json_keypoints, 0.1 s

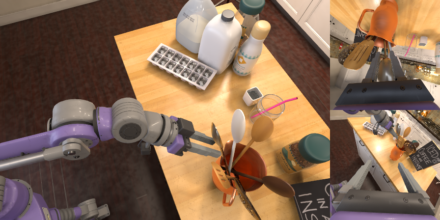R 364 -172 384, 62 54 -58, 75 -63 21, 80. L 660 17 264, 73 -35 -59, 19 93 -32, 28. Camera 503 -85 791, 14 42 -90, 94 -35 -2
{"right": {"points": [290.4, -236.7, 452.9, 327.0, -140.6, 373.3, 401.6, -203.8, 394.1]}, "left": {"points": [572.3, 59.4, 333.8, 664.5, 39.5, 255.8, 655.4, -5.0, 271.3]}}

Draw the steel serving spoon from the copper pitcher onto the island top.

{"right": {"points": [290.2, -236.7, 452.9, 326.8, -140.6, 373.4, 401.4, -203.7, 394.2]}, "left": {"points": [586.5, 53.0, 322.7, 678.7, 33.1, 244.7, 669.6, -11.4, 260.1]}}
